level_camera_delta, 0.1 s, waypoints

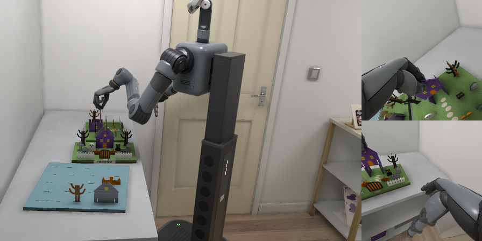R -139 686 2140, -19 85 -50, -86 10 50, 96, tips 17 -13 122, 29 106 123, 6 107 125, -18 107 121. L -393 606 1939, -6 100 -1, 98 6 20, 0, tips 17 -41 123, 24 -55 124, 6 -55 124, -14 -43 57. Base. Camera 764, 3 32 95, 100 -9 0

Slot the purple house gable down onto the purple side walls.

R500500499501500500500t500500500 L500510500500500500501t504473487i499514494m500512494r500500500 B500500500
